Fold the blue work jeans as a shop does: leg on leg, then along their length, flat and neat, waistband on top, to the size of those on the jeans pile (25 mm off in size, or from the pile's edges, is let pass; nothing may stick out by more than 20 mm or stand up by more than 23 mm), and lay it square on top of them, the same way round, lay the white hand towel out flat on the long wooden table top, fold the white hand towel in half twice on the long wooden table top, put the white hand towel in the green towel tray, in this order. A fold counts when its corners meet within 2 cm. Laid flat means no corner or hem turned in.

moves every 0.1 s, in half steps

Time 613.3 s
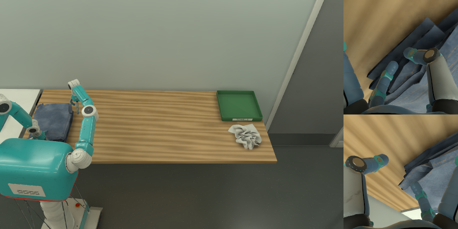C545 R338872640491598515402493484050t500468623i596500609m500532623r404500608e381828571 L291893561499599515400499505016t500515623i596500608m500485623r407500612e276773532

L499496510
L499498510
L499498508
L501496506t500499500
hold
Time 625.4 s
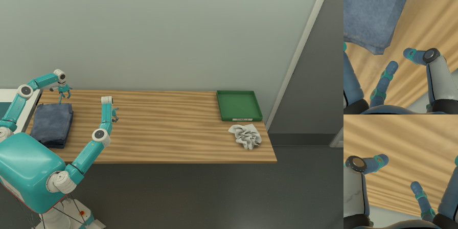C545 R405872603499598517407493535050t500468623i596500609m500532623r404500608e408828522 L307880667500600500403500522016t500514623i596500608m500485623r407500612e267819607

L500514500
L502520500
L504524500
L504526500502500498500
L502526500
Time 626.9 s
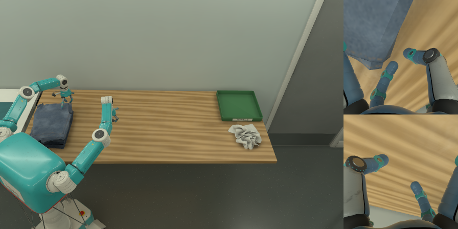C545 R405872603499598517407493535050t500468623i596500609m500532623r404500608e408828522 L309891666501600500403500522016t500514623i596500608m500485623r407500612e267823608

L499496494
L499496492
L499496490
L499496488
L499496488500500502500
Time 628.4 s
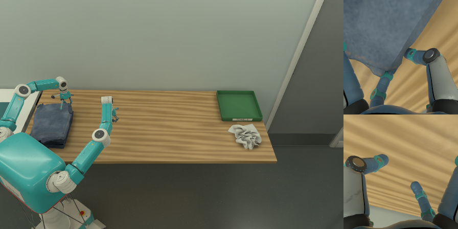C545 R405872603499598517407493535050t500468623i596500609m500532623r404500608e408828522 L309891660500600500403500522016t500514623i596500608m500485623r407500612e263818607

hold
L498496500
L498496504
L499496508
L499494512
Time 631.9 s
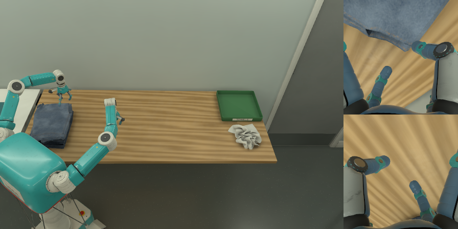C545 R415869589504600508402506479045t500471623i595500610m500529623r404500608e418826513 L313869650500600500401500516045t500529623i596500608m500471623r407500612e260805602

R510496479496478500500 L518494456500496500500
R508496481498478500500 L520494456500494500500
R508496481498478500500 L523494455
R508496479498478500500 L527494451500496500500
R508496481498480500500 L529496449500494500500
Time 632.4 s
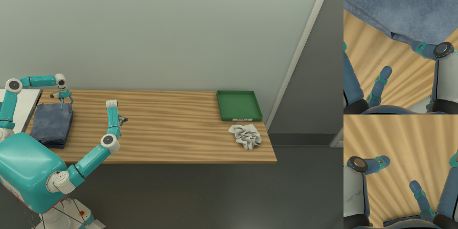C545 R418869584503600506409505459045t500471623i595500610m500529623r404500608e423826509 L319869637500600500401500511045t500529623i596500608m500471623r407500612e259800599

R506496483496480500500 L531496449500494498500
R506494483496478500500 L535496448500496498500
R504494483498478502500 L537496446500496500500
R504496483498478502500 L540494444500496500500
R506496483498478500500 L542496441500496500500
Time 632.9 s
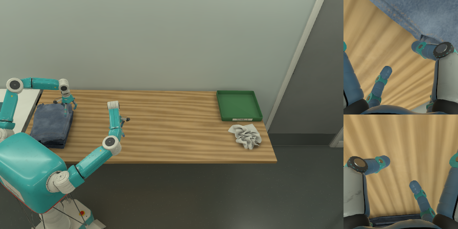C545 R419868580501600504419503441045t500471623i595500610m500529623r404500608e426826506 L329868623500600500400500507045t500529623i596500608m500471623r407500612e264796596

R505496487498478500500 L542496439500494500500
R503496488496478500500 L544496437
R503496490496478500500 L548496437500496500500
R503496490498480500500 L550496436500494498500
R503498492498480500500 L550498436
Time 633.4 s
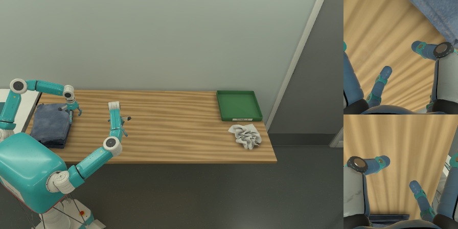C545 R420868577500600502433502426045t500471623i595500610m500529623r404500608e427826505 L341868606501600500400501502045t500529623i596500608m500471623r407500612e273792591

R501496494498480500500 L546496439500496500500e549480467
R500496496498484500500 L541496447500496500500e550474457
R500496496498488500500 L534496456e544478459
R498498498500490500500 L523498467500498500500e531486471
R498498498500494500500 L514498480e520492482
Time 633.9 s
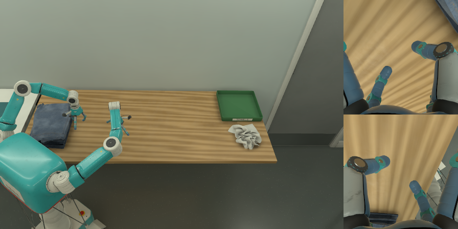C545 R421868577500600500443500418045t500471623i595500610m500529623r404500608e427826505 L350868595500600500400500500045t500529623i596500608m500471623r407500612e284787582

L507498489e509496491
R500496498 Le502498498
hold
hold
B499500500
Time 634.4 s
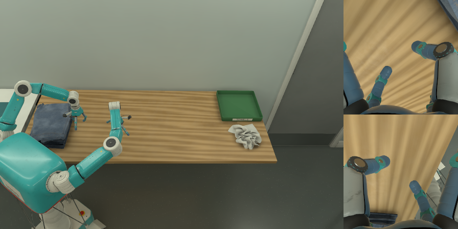C545 R421868576500600500443500418045t500471623i595500610m500529623r404500608e427826505 L351868594500600500400500499045t500529623i596500608m500471623r407500612e286786581

B490500500
B476500500
B462500499
B454500498
B455500497
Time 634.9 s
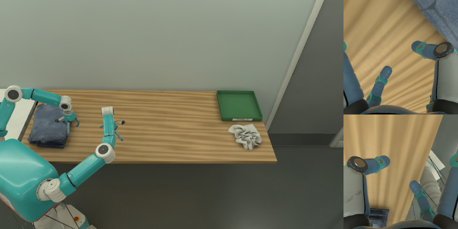C545 R410867562500600500443501418045t500471623i595500610m500529623r404500608e419826493 L341868579500600500400500499045t500529623i596500608m500471623r407500612e277786568

B463500497
B477500497
B491500495
B498500489
B499500481
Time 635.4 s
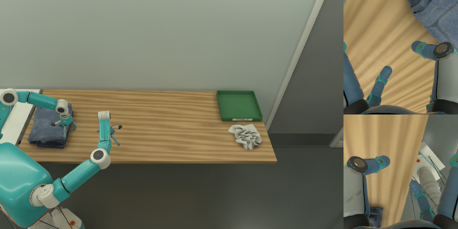C545 R409869554500600500441500419045t500471623i595500610m500529623r404500608e413826483 L339869573500600500400500502045t500529623i596500608m500471623r407500612e273786560

L497494494 B500500472
R497494494 L499494494 B500498464
B501497454
R502500500 B501496446
R502498498 B501494440
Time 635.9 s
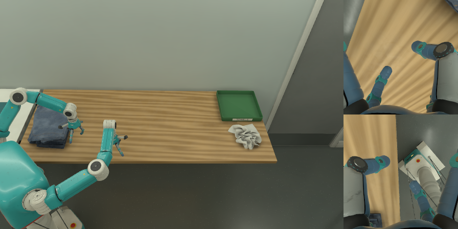C545 R419868537500600500430500429045t500471623i595500610m500529623r404500608e414826465 L353868566500600500401500516045t500529623i596500608m500471623r407500612e286786563

L500496498 B500492435
R500498498 B500489431
R500498498 B500487426
B500484425
L500498498 B500481426
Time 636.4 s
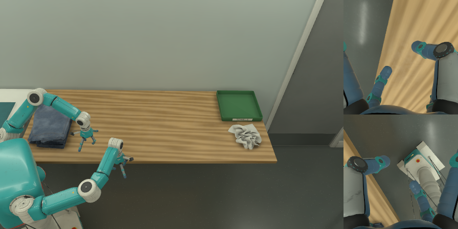C545 R434868497500600500412500453045t500471623i595500610m500529623r404500608e408826434 L380868545500600500411500545045t500529623i596500608m500471623r407500612e313786563

B500478427
B500475430
B499472432
B499469437
B499465443
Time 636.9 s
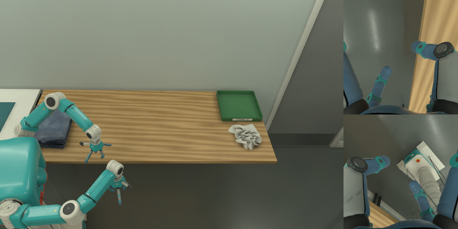C545 R437868458500600500402500481045t500471623i595500610m500529623r404500608e394826404 L400868519500600500428500569045t500529623i596500608m500471623r407500612e341786556

B499463452
B498460463
B497457472
B496456473
R498496498 L496496498 B496454479
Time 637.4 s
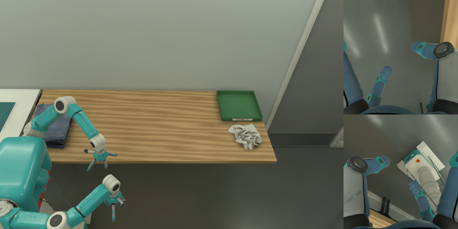C545 R436868438500600500400500495045t500471623i595500610m500529623r404500608e383826390 L408868504500600500439500579045t500529623i596500608m500471623r407500612e357786548

B496453484
L496496502 B497452488
hold
hold
R498496502
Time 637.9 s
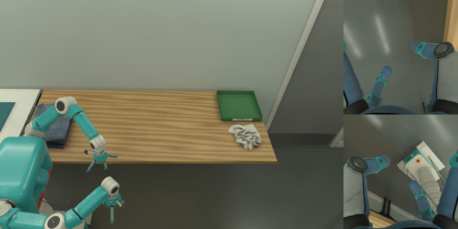C545 R435868436500600500400500497045t500471623i595500610m500529623r404500608e381826388 L408868502500600500440500580045t500529623i596500608m500471623r407500612e358786547

hold
hold
hold
hold
hold
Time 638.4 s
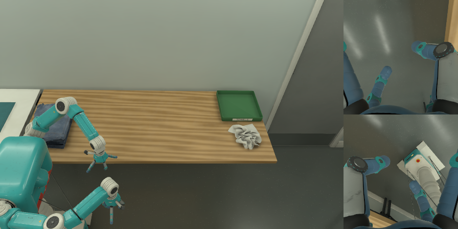C545 R434868435500600500400500498045t500471623i595500610m500529623r404500608e380826388 L408868502500600500441500581045t500529623i596500608m500471623r407500612e359786547

hold
B500500500
B502500500
B505500500
B509500502
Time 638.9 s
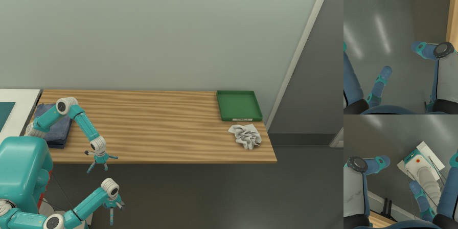C545 R436868434500600500400500499045t500471623i595500610m500529623r404500608e380826387 L410868501500600500442500581045t500529623i596500608m500471623r407500612e360786546

B514500505
B518500505
B522500505
B527500505
B531500506
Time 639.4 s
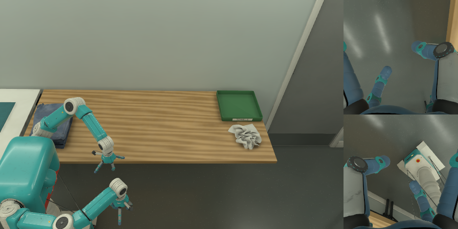C545 R447868434500600500400500499045t500471623i595500610m500529623r404500608e391826387 L421868501500600500442500581045t500529623i596500608m500471623r407500612e371786546

B535500507
B539500508
B543501508
B547501508
B550501508
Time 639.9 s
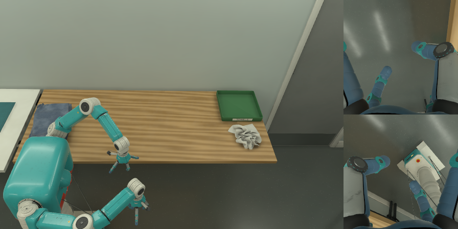C545 R470868434500600500400500499045t500471623i595500610m500529623r404500608e413826387 L444868501500600500442500581045t500529623i596500608m500471623r407500612e393786547

B553502508
B556502509
B559502506
B562503504
B565503503
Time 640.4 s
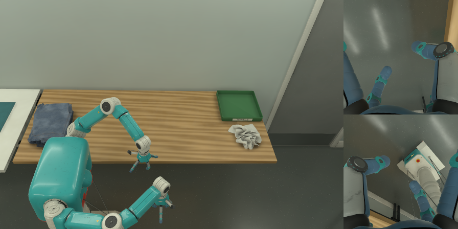C545 R503868438500600500400500497045t500471623i595500610m500529623r404500608e445826389 L475868504500600500440500580045t500529623i596500608m500471623r407500612e422786549

B566503500
B568503497
B571503496
B572502495
B574502495
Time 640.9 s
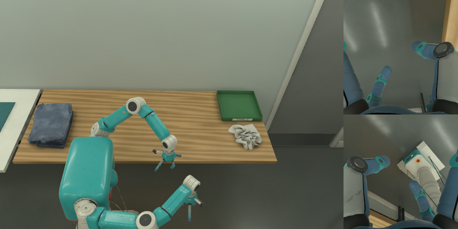C545 R541868441500600500400500496045t500471623i595500610m500529623r404500608e484826392 L513868507500600500439500579045t500529623i596500608m500471623r407500612e458786551

B575502495
B576501495
B576501494
B576501494
B577500494
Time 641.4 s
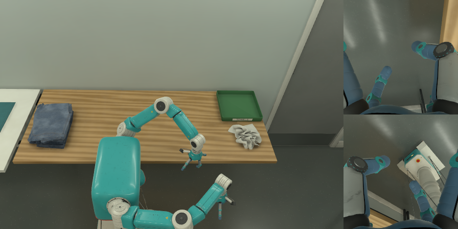C545 R582868444500600500400500495045t500471623i595500610m500529623r404500608e525826395 L554868510500600500439500579045t500529623i596500608m500471623r407500612e499786553

B576500494
B575500494
B574499494
B574499495
B573499495
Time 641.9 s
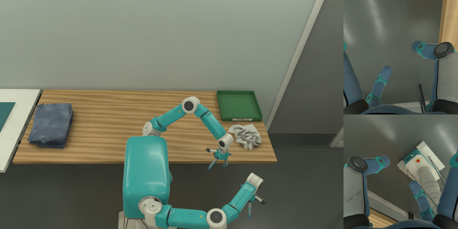C545 R622868446500600500400500495045t500471623i595500610m500529623r404500608e566826397 L594868512500600500439500579045t500529623i596500608m500471623r407500612e539786556

B571499496
B570498496
B567498497
B566498498
B563498500
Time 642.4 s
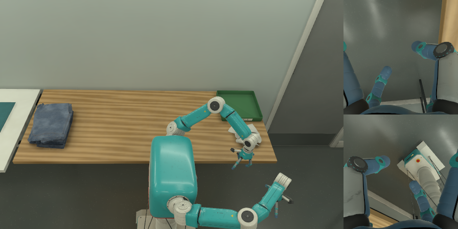C545 R659868447500600500400500496045t500471623i595500610m500529623r404500608e602826399 L631868513500600500439500579045t500529623i596500608m500471623r407500612e577786557

B560498501
B557498502
B555498504
B551498504
B548498505
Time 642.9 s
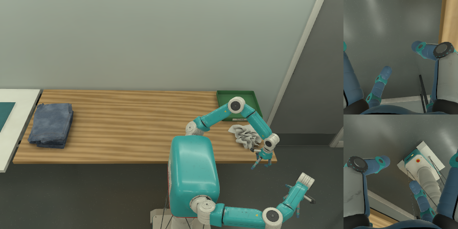C545 R688868448500600500400500496045t500471623i595500610m500529623r404500608e632826400 L661868514500600500439500579045t500529623i596500608m500471623r407500612e608786558

B544499505
B540499506
B537499506
B532499505
B528499506
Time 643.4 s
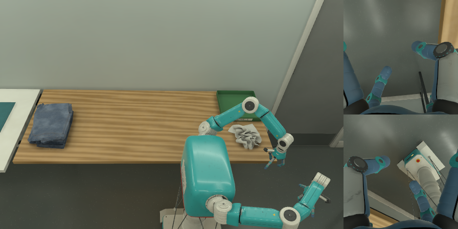C545 R709868449500600500400500496045t500471623i595500610m500529623r404500608e654826401 L681868515500600500439500579045t500529623i596500608m500471623r407500612e629786559

B524499506
B520499506
B516499506
B512499506
B507500505
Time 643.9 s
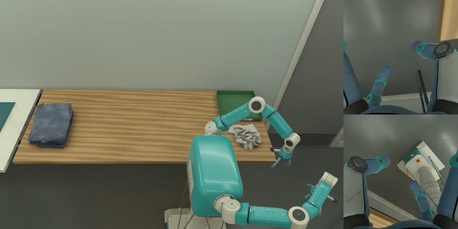C545 R718868451500600500400500495045t500471623i595500610m500529623r404500608e664826401 L689868516500600500439500579045t500529623i596500608m500471623r407500612e638786560

hold
hold
hold
hold
hold
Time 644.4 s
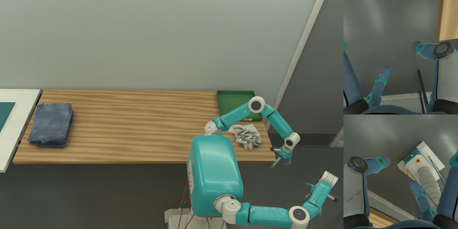C545 R718868451500600500400500495045t500471623i595500610m500529623r404500608e665826402 L689868517500600500438500579045t500529623i596500608m500471623r407500612e639786561

hold
B500500500
B500500502
B500500508
B500500516
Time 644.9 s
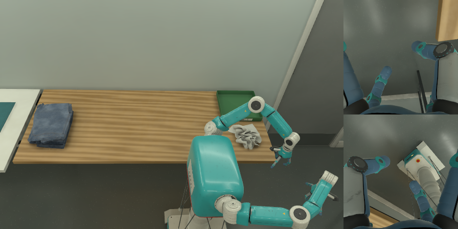C545 R719868453500600500400500493045t500471623i595500610m500529623r404500608e666826403 L689868518500600500437500578045t500529623i596500608m500471623r407500612e638786561

B500501525
R498496502 B500501532
L498498502 B500503540
B500504547
R498498502 B500506553
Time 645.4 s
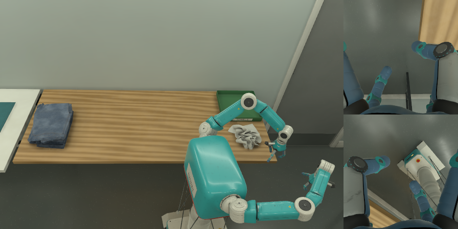C545 R722868473500600500402500479045t500471623i595500610m500529623r404500608e676826414 L683868533500600500427500568045t500529623i596500608m500471623r407500612e628786567

B500508558
B500510564
L498496502 B500512568
B501514572
B502517576
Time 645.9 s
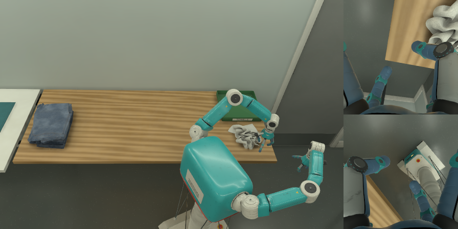C545 R721868508500600500411500455045t500471623i595500610m500529623r404500608e691826439 L668868557500600500412500547045t500529623i596500608m500471623r407500612e607786575

R498498502 B503520578
B503523578
L498498500 B503525577
R500496500 B504529574
B504532572
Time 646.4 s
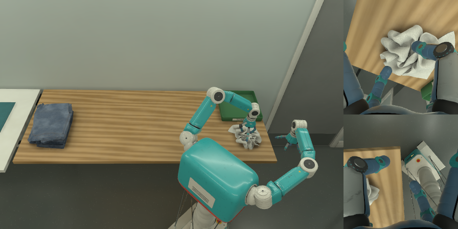C545 R708868552500600500430500428045t500471623i595500610m500529623r404500608e702826476 L642868581500600500401500516045t500529623i596500608m500471623r407500612e579786579

R498498502 B504535565
B504538559
B503541553
B503544547
L500498500 B502546544
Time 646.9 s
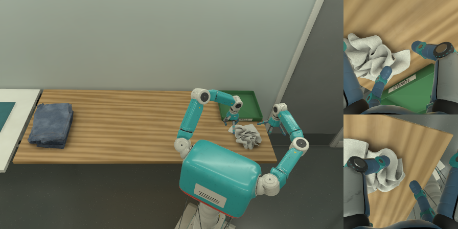C545 R688868587500600500453500412045t500471623i595500610m500529623r404500608e703826513 L616868596500600500401500488045t500529623i596500608m500471623r407500612e555786575

B501549540
B501551533
B501554527
R502498500 B500556519
R502498498 B499557511
